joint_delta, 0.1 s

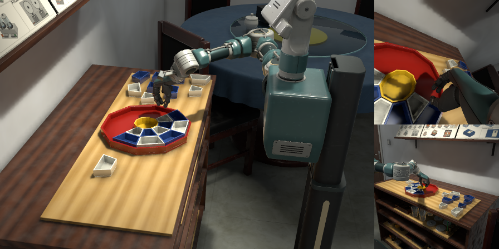R joints 73 81 -80 122 48 -80 83, 478 -356 101, 0 0 -100, 80 -60 0, 13, tips 15 33 124, 23 61 125, 6 61 125, -10 40 66, -22 39 59. Torso joints 656. Base. Camera 174 1262 944, 11 -86 -49, -99 -14 3

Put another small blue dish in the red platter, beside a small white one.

R500500500500500500500499t500500500i500500500m500500500r500500500l501500500 B501471500
